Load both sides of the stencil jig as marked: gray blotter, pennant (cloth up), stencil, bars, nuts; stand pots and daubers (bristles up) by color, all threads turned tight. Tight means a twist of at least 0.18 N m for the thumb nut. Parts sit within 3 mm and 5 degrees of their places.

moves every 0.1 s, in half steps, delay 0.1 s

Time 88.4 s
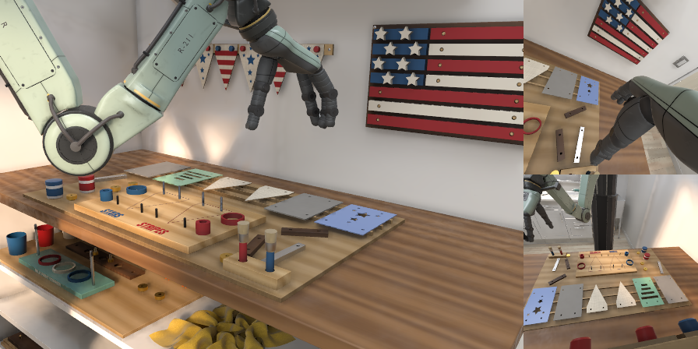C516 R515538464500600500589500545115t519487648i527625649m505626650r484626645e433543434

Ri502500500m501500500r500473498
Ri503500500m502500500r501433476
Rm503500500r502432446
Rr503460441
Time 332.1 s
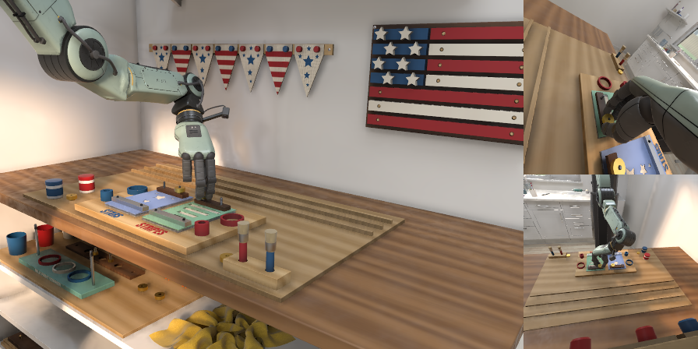C516 R469589521501600498514498401016t519538648i531574650m508572650r487552567e418508481

R501496501497526503500t500499500i499500500m500501500
R501498501499512501500i500501500
Rt501499500
Ri500500499m500500499
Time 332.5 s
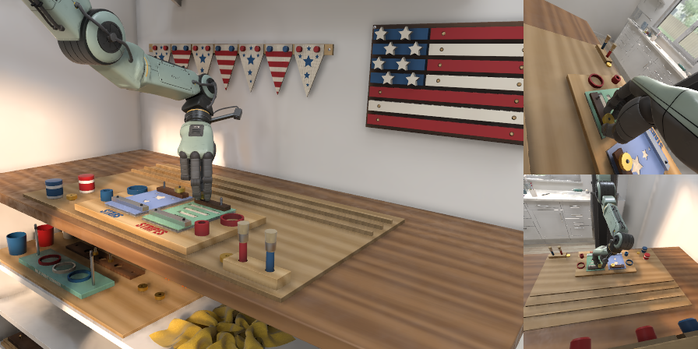C516 R470588521500600498501498400020t519536648i531575650m507575650r487552567e422503484

Rt500498500i500502500m500502500
Rt500496500i500504500m500504500
Ri500504500m500504500
Rt500499500i500502500
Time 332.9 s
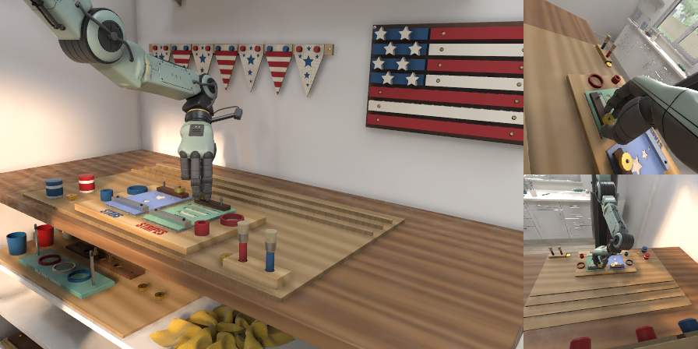C516 R470588521500600497501497400027t519533648i531579650m507578650r487552567e422503485

R499498499500492500500i500501500m500502500r500498504
R499498499500468500500t501500500r500497507
R499500499500448500500m501501500r500497508
R499498499500440500500r500499507
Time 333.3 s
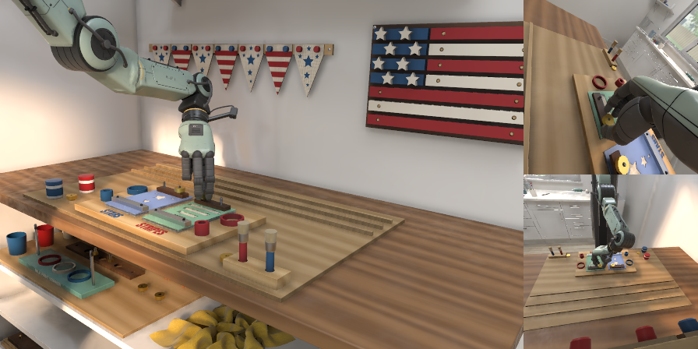C516 R470588521500600498522498403028t520533648i531580650m508580650r487549574e417509479

R499498499500432500500r500500505
R497500497500426500500r500500503
R499502499501422499500
R499502499501416499500
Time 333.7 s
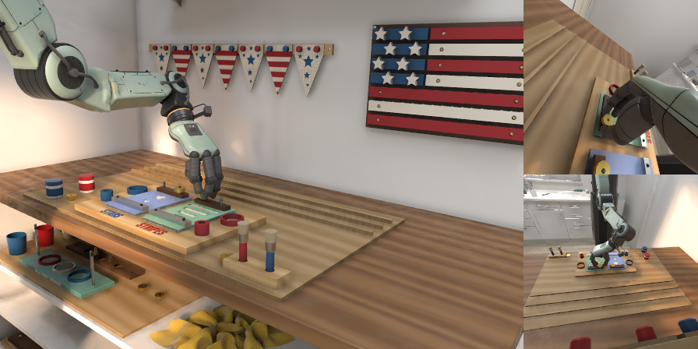C516 R470588521501600498570498429028t520533648i531580650m508580650r487548579e405522464

R499502499501414499500
R499500499501416499500
R499500499501420499500
R499502499503426500500
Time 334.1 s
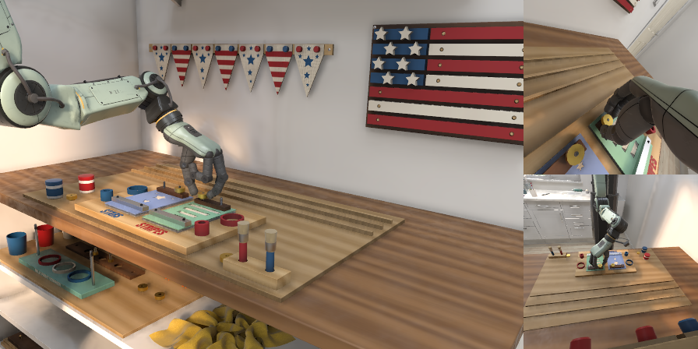C516 R469587520502600499599498484028t520533648i531580650m508580650r487548579e397530446

R499502499503432500500
R500502500503436500500
R500502500503440500500
R501500499503444500500
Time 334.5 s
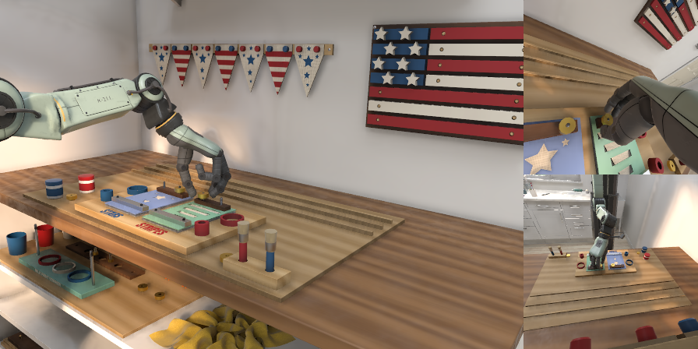C516 R469588520502600500594498533028t520533648i531580650m508580650r487548579e392532435

R501500499503446500500
R501500501503448500500
R500502500503450500500
R501502499503450500500
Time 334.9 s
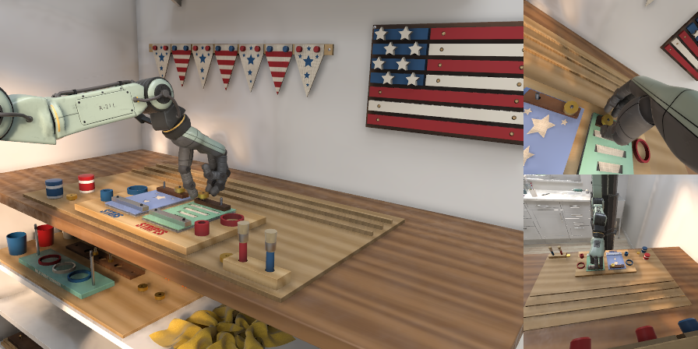C516 R469588520502600502574497567028t520533648i531580650m508580650r487548579e392533431

R501500499500450500500
R501500499500450500500
R500500500501450501500
R501500501501446501500
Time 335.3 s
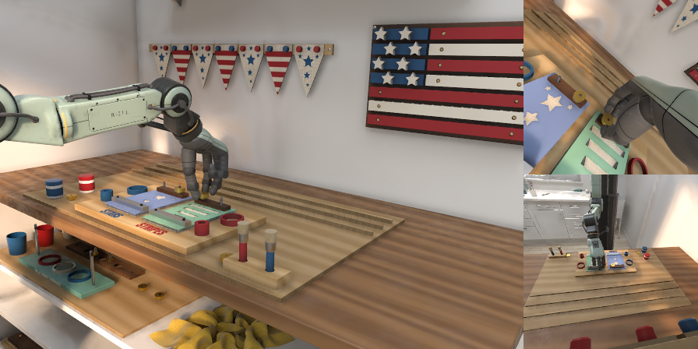C516 R469588520501600503543497590028t520533648i531580650m508580650r487548579e395532432

R503500500500444500500
R501502499500442500500
R501500499500436500500
R503498500500430500500
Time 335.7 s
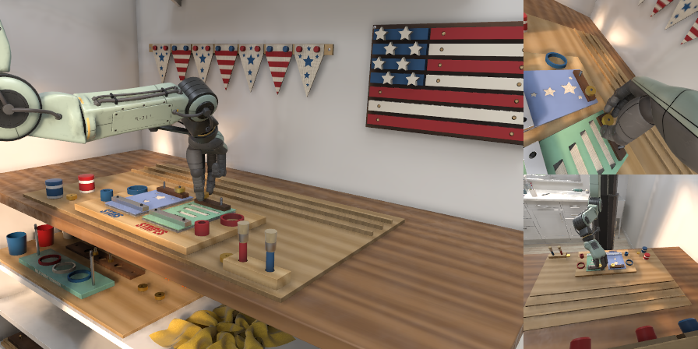C516 R470588520500600504499496600028t520533648i531580650m508580650r487548579e405530437

R503500500499424501500
R503502500499418501500
R501500501499416501500
R501498501499418501500
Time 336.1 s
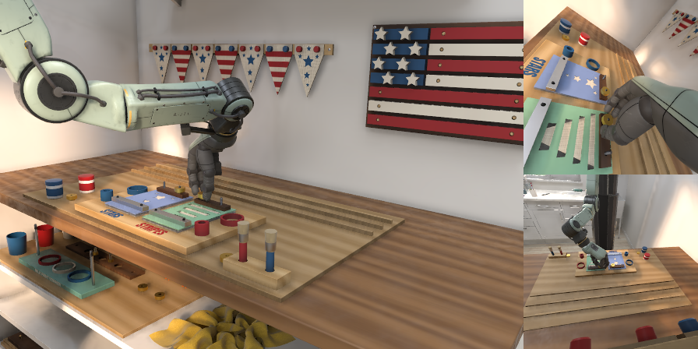C516 R470588520498600503442496582028t520533648i531580650m508580650r487548579e422522448

R500498500499422501500
R500500500500426500500t500501500i500497500m500498500
R500500500500436500500t500503500i500494500m500495500
R500500500497444500500
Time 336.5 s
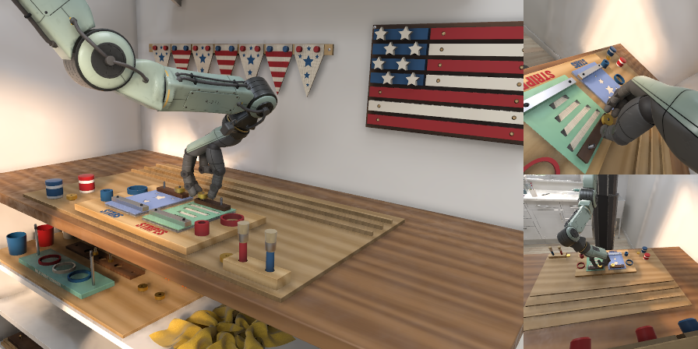C516 R470588520497600503408496539025t520534648i531577650m508578650r487548579e436510461

R500500500497448500500t500503501i500494500m500495500
R500498503499456499500t499503500i500499499m500495500
R501498501499474499500t500502499i499497499m500499499
R500500500500498500500t500508497i498494498m500498498r500500498
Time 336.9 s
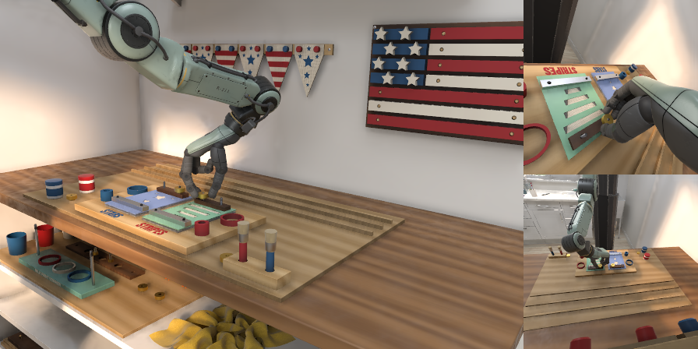C516 R470588520497600501400496509020t520536649i531575650m508574650r487548579e442500471

R501498499500528500500t501512497i498492498m499496498r500500496
R500498497500548500500t501511497
R499498499500554500500t502511497i499491497m500495498r500500497
R500500500500558500500t502512497m500495498r500500497
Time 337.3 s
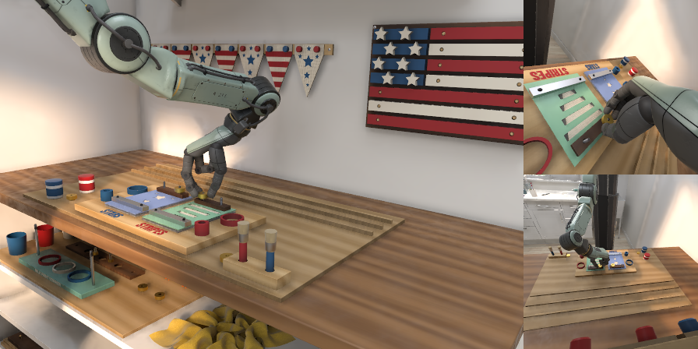C516 R470588520497600501407496538018t519537648i531574650m508574649r487548575e436509462

R500500500500566500500t503513496i499490497r500500497
R500498497500572500500r500501497
R499500499500578500500r500501497
R499500499500584500500r500501497
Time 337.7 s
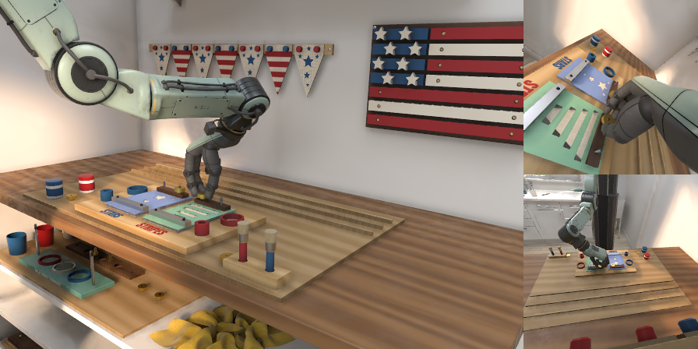C516 R470588520497600502440497580017t519537648i532574650m508573649r487549571e423521449

R499498499500582500500
R499500499501578499500r500501498
R497500500501574499500
R497498500500570500500
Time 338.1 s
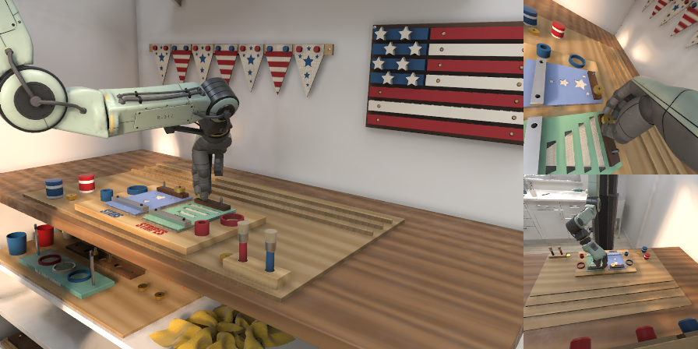C516 R470588520499600503496497600017t519537648i532574650m508573649r487551568e407530438

R497500500499564499500r500501499
R497500500500560497500
R497498500500556497500
R497500500499554499500
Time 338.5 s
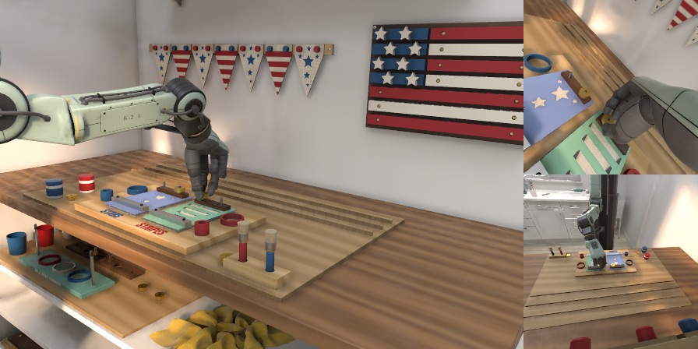C516 R470588520500600503542497591017t519537648i532574650m508573649r487551567e396532432

R499500501499552499500
R499500501499552499500
R499500501499552499500
R499500501499550499500
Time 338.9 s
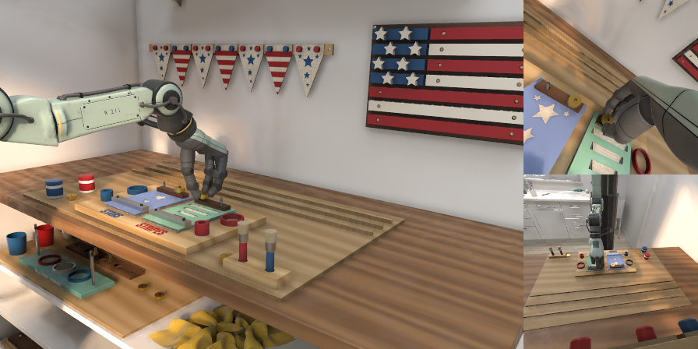C516 R469588520501600503574497567017t519537648i532574650m508573649r487551567e392533431

R499500501499550499500
R499500501497552500500t504513497
R499498501497554500500
R499500501497556500500
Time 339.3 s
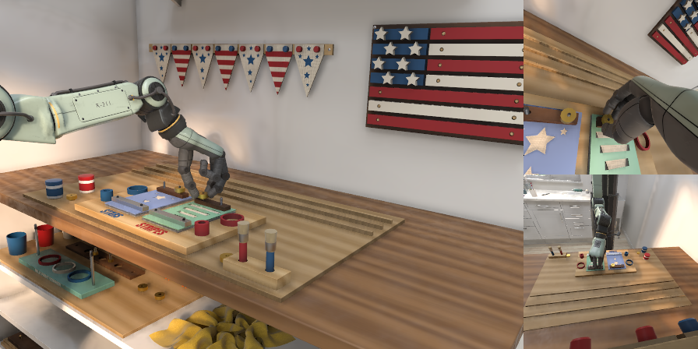C516 R469588520502600502594497533017t519537648i532574650m508573649r487551567e392532434

R500500503497558500500
R500500503497564500500
R500500503497572500500
R500500503497576500500
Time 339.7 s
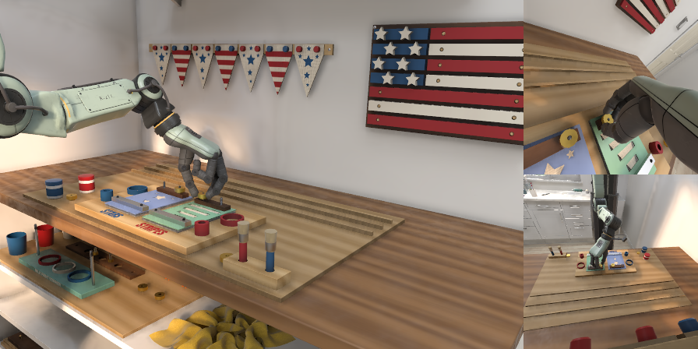C516 R469588520502600501599498485017t520537648i532574650m508573649r487551567e396530444

R500500503496580501500
R500498503496584501500
R501498504496584501500
R503498503497582503500
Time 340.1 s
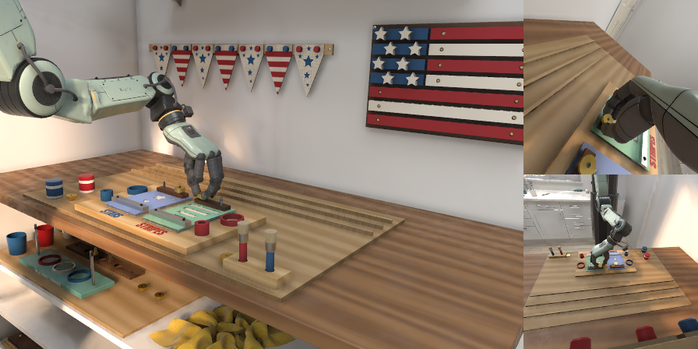C516 R469588521502600499571498430017t520537648i532574650m508573649r487551567e404523463

R501498501497578503500
R501498501496572501500
R501498501497568503500
R501498501499562501500t503510497i498493498m500497499
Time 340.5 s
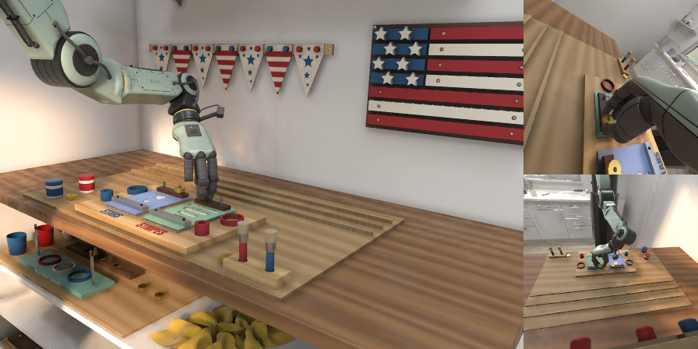C516 R469588521501600498523498403017t520537648i532574650m508573649r487551567e416510478

R501498501499542501500t501503499i499497499m500499499
R501496501499522501500t500499500i500501500m500501500
hold
R500498500500502503500t501499500
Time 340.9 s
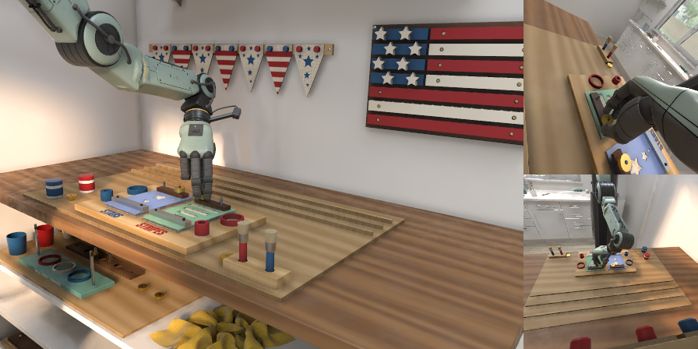C516 R470588521500600498502498400020t519536648i532576650m508575649r487551567e422504484

Ri500501500m500501500
R500498500499500501500t501497500i500503500m500503500
Rt500497500i500504500m500504500
Rr500499502
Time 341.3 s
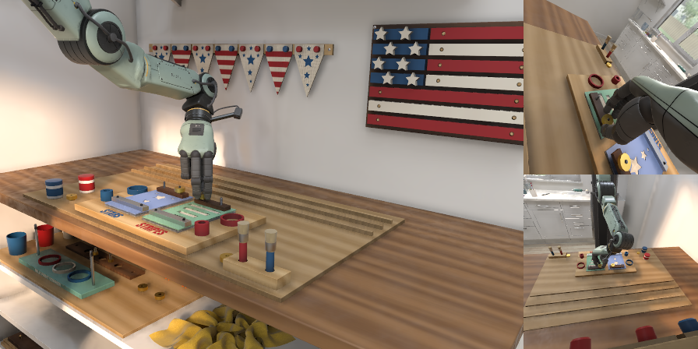C516 R470588521499600497502497400026t520533648i532578650m508578649r487551567e422503484

R499502499500494500500r500498506
R499502499500472500500m500501500r500499506
R499502499499448499500i499500499r500499507
R499500499500436497500i499500500r500499506
